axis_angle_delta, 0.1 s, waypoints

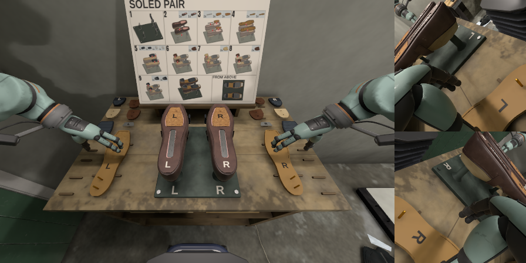R 456 -284 79, 0 0 -100, -1 100 0, 81, tips 13 -8 104, 18 85 105, 3 86 105. L 454 287 78, -1 0 -100, 3 100 0, 81, tips 12 10 103, 17 -86 105, 3 -88 105. Base. Head 0 33. Camera 238 0 417, 64 0 -77, 0 -100 0

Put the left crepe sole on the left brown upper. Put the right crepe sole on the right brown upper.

right position: 0.1 -0.1 -4.1; rotation: -0.14 0.34 -0.93 0.3; gripper: 7.5; thumb: 0.0 0.5 0.1; index: 0.0 -0.3 0.0; middle: 0.0 -0.4 0.0
left position: -0.1 0.0 -4.1; rotation: -0.69 0.35 0.64 0.4; gripper: 7.3; thumb: 0.0 -0.6 0.1; index: 0.0 0.4 0.0; middle: 0.0 0.6 0.0
base: 0.0 0.0 0.0
head: -0.2 -0.2
